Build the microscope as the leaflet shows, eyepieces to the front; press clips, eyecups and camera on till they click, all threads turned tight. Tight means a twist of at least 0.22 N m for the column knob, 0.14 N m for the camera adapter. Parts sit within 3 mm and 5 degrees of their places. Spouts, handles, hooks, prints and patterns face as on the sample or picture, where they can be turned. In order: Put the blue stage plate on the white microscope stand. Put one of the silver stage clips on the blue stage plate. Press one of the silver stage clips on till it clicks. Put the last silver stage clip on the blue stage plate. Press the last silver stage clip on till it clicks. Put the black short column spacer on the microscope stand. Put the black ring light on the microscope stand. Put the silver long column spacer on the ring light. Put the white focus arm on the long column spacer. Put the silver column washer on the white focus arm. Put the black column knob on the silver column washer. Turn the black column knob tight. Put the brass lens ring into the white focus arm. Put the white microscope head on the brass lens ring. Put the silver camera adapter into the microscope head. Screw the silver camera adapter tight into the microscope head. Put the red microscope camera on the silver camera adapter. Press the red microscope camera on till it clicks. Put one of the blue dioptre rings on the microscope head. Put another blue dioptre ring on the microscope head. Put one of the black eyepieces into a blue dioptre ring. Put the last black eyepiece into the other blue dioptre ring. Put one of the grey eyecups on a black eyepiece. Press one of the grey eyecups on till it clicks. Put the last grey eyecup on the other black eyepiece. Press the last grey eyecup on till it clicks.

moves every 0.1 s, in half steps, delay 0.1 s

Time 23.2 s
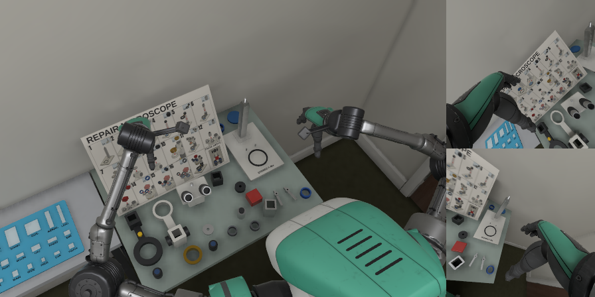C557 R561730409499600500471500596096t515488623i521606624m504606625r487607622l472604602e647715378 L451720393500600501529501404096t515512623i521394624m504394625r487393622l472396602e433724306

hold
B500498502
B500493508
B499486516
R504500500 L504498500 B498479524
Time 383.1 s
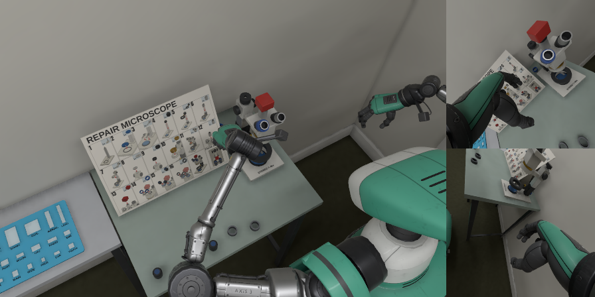C557 R630774453499600500401499514046t515516624i524577626m506577626r490541566l478539559e714735396 L509739402498600501529501404083t515502624i524405625m506404625r490460566l479460559e483721304

B500494510
B499488521
B499479533
B499472544
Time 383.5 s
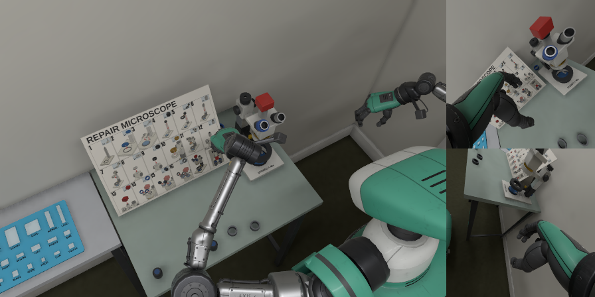C557 R626773455500600500400500510046t515516624i524577626m506577626r490541566l478539559e715735401 L507739399499600501533501406083t515502624i524405625m506404625r490460566l479460559e486721302

B499466554
B499462563
B499459570
B500456575
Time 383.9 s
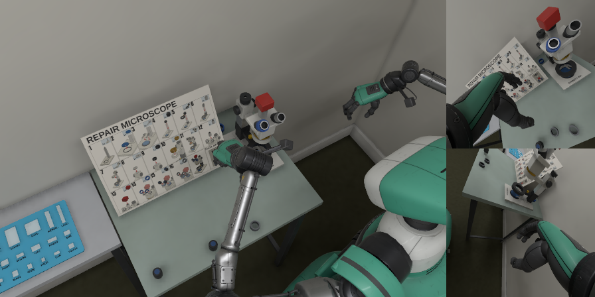C557 R616773464500600500400500493046t515516624i524577626m506577626r490541566l478539559e713735423 L509739388498600501548501412083t515502624i524405625m506404625r490460566l479460559e502721290

B500454577
B500453578
B499453578
B499454575
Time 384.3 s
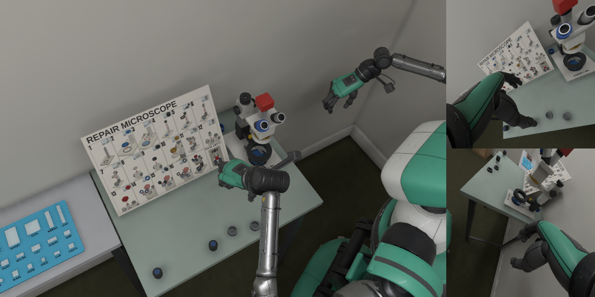C557 R599773472500600500405500470046t515516624i524577626m506577626r490541566l478539559e703735454 L512739374498600500567501426083t515502624i524405625m506404625r490460566l479460559e527721276

B499458570
B500462564
B500467556
B499472546
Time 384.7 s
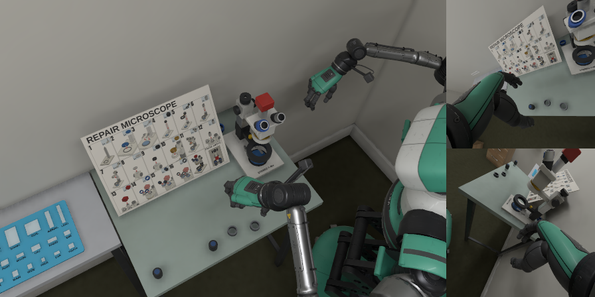C557 R584773476500600500413499451046t515516624i524577626m506577626r490541566l478539559e688735480 L518739362498600500581501441083t515502624i524405625m506404625r490460566l479460559e554721269

B499479535
B499486524
B499493512
hold
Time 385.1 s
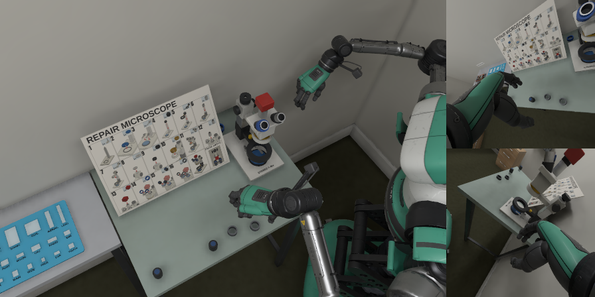C557 R576774477500600500418499443046t515516624i524577626m506577626r490541566l478539559e677735492 L521739357498600500586501449083t515502624i524405625m506404625r490460566l479460559e568721268

hold
hold
hold
hold
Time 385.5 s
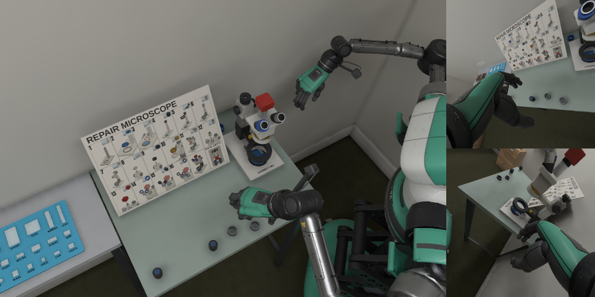C557 R576773476500600500418500443046t515516624i524577626m506577626r490541566l478539559e677735493 L521739356498600500586501449083t515502624i524405625m506404625r490460566l479460559e568721268

hold
R494500501
R480502505503500501500
R461504507505500502500
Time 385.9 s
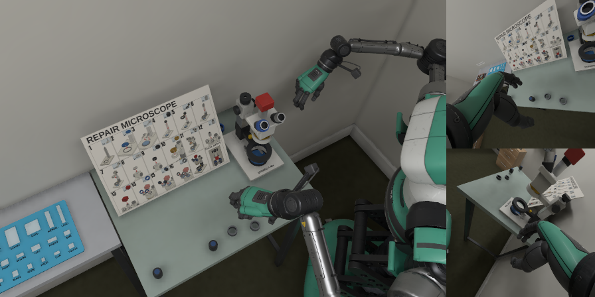C557 R575774476500600500418500443046t515516624i524577626m506577626r490541566l478539559e677735493 L521739357498600500586501449083t515502624i524405625m506404625r490460566l479460559e568721268

R444508504504500505500
R434514496503498505500
R430518489501498506500
R437518484499498507500e445492506
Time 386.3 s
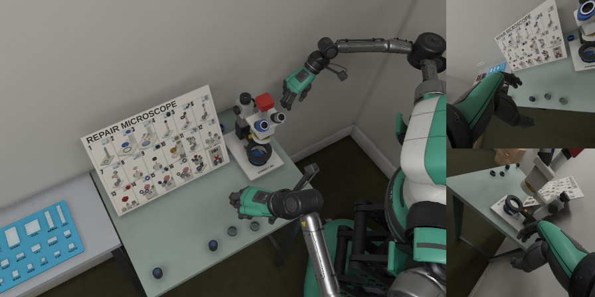C557 R562776477497600502418499442046t515516624i524577626m506577626r490541566l478539559e667731496 L521739357498600500586501449083t515502624i524405625m506404625r490460566l479460559e568721268

R450516484497498508500e458498505
R470512488
R486502493e490500498
Re497508499 Le501500502
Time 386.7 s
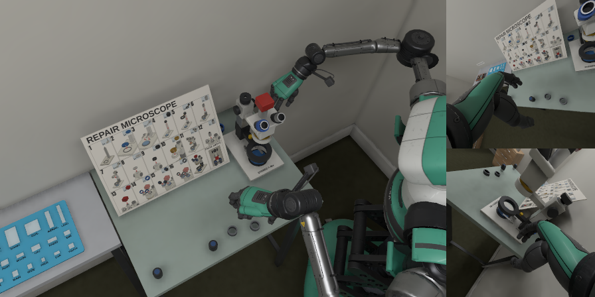C557 R553779474493600501419495442046t515516624i524577626m506577626r490541566l478539559e658729497 L521739357498600500586501449083t515502624i524405625m506404625r490460566l479460559e568722268

hold
hold
R500498504t500502500i500498500m500499500
R502498510t500505499m500497499
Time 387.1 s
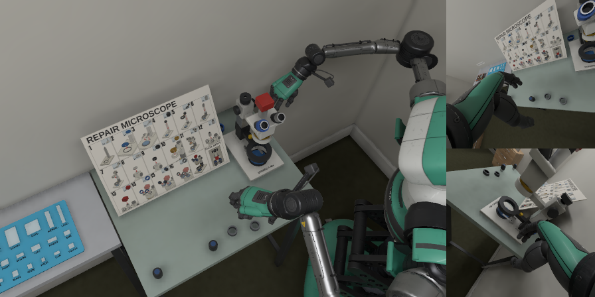C557 R553779474493600501419495442046t515516624i524577626m506577626r490541566l478539559e658730497 L521739357498600500586501449083t515502624i524405625m506404625r490460566l479460559e568722268

R503500525499500503500t500501500m500499500
R498502538500498504500
R483506548500498504500
R465510548501498506500
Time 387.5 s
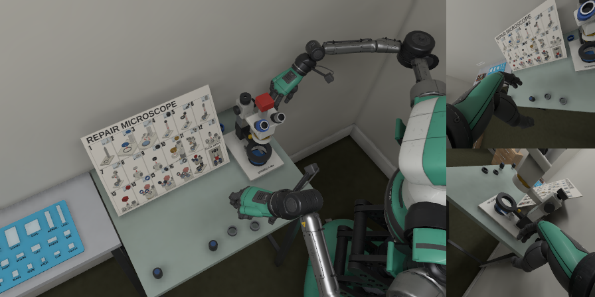C557 R552779480491600501420493441042t515518624i524575626m506576625r490541566l478539559e658731497 L521739357498600500586501449083t515502624i524405625m506404625r490460566l479460559e568722268

R446514535502498508500
R432516519
R424516503503498505500
R422516490502498508500
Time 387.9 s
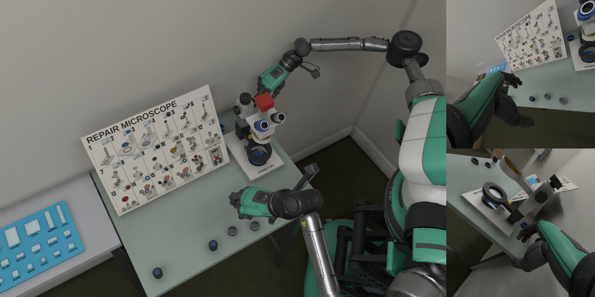C557 R540782486487599501421490440043t515518624i524575626m506576626r490541566l478539559e649731497 L521739357498600500586501449083t515502624i524405625m506404625r490460566l479460559e568722268

R423514483e430498489
R425512478501500506500
R425508474502500508500
R429510467502498508500
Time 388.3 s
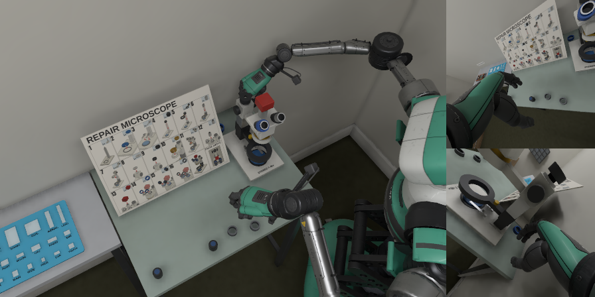C557 R525785483483599501422487439043t515518624i524575626m506576626r490541566l478539559e633731495 L521739357498600500586501449083t515502624i524405625m506404625r490460566l479460559e568721268

R429506463
R432506459501498506500
R436504459501500506500
R443504463503500505500e450500473
